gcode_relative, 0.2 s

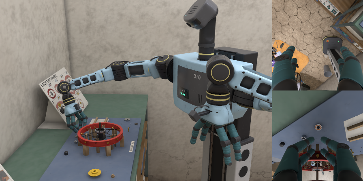R 448 -461 69, -17 37 -91, -90 -43 0, 15, tips 19 -15 131, 19 16 131, -19 16 131, -19 -16 131. L 331 340 294, 0 0 -100, 0 -100 0, 112, tips 19 66 131, 19 -66 131, -19 -66 131, -19 66 131. Base. Camera 867 844 683, -48 -83 -30, -86 51 -2

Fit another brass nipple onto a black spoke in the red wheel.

T1 G91 G1 X1.0 Y-0.3 Z7.3 A0.0 B0.0 C0.0 S13.1
T1 M100 (middle) 0.0 -1.3 0.0
